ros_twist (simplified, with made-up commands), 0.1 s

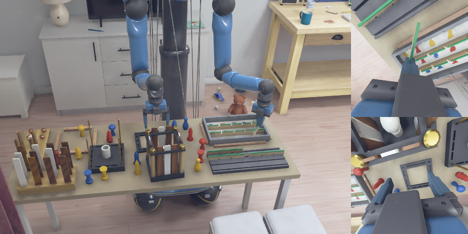R 417 -157 162, 10 2 -99, 0 -100 -2, 94. L 402 375 104, 0 0 -100, -62 -78 0, 4. Base. Camera 1804 -274 1226, -80 12 -59, 14 99 1

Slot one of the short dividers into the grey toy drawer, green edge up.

right_twist: {linear: {x: 0.000, y: 0.000, z: 0.000}, angular: {x: 0.00, y: 0.00, z: 0.00}}
right_gripper: {position: 0.094}
left_twist: {linear: {x: -0.075, y: 0.001, z: -0.009}, angular: {x: 0.01, y: 0.02, z: 0.67}}
left_gripper: {position: 0.000}
cmd_vel: {linear: {x: 0.000, y: 0.000}, angular: {z: 0.00}}
